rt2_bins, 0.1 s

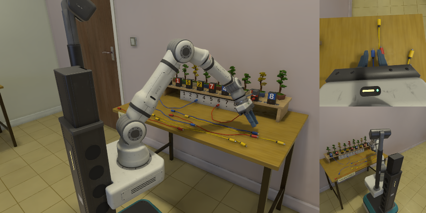R 631 -267 62, 12 -56 -82, -97 -23 1, 26. Base. Camera -370 -766 568, 57 74 -36, 78 -63 -4

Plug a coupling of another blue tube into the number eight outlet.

0 128 128 120 127 128 126 194 128 128 128
